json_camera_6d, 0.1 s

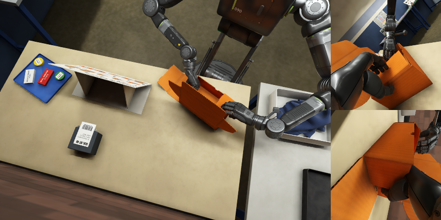R 115 -85 1070, -46 78 43, 78 58 -21, 0, tips 13 39 123, 20 52 125, 2 50 125, -12 50 121, -26 51 108. L 309 7 964, -47 8 88, 62 74 26, 45, tips 15 -17 124, 21 -77 125, 4 -77 125, -12 -78 122, -28 -79 109. Base. Camera 1818, -2 -32 -95
{"right": {"position": [0.115, -0.085, 1.070], "rotation": [0.413, -0.235, 0.880, 0.783, 0.584, -0.212], "gripper": 0.000, "thumb": [0.013, 0.039, 0.123], "index": [0.020, 0.052, 0.125], "middle": [0.002, 0.050, 0.125], "ring": [-0.012, 0.050, 0.121], "little": [-0.026, 0.051, 0.108]}, "left": {"position": [0.309, 0.007, 0.964], "rotation": [0.629, -0.670, 0.393, 0.622, 0.738, 0.262], "gripper": 0.045, "thumb": [0.015, -0.017, 0.124], "index": [0.021, -0.077, 0.125], "middle": [0.004, -0.077, 0.125], "ring": [-0.012, -0.078, 0.122], "little": [-0.028, -0.079, 0.109]}, "base": [0.000, 0.000, 0.000]}

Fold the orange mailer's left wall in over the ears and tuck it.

{"right": {"position": [0.114, -0.083, 1.074], "rotation": [0.394, -0.204, 0.896, 0.785, 0.582, -0.213], "gripper": 0.000, "thumb": [0.017, 0.075, 0.103], "index": [0.019, 0.030, 0.114], "middle": [0.005, 0.035, 0.115], "ring": [-0.011, 0.045, 0.118], "little": [-0.027, 0.051, 0.108]}, "left": {"position": [0.308, 0.009, 0.975], "rotation": [0.615, -0.640, 0.461, 0.665, 0.735, 0.135], "gripper": 0.041, "thumb": [0.016, -0.022, 0.124], "index": [0.021, -0.074, 0.125], "middle": [0.004, -0.076, 0.125], "ring": [-0.012, -0.076, 0.122], "little": [-0.028, -0.078, 0.109]}, "base": [0.000, 0.000, 0.000]}
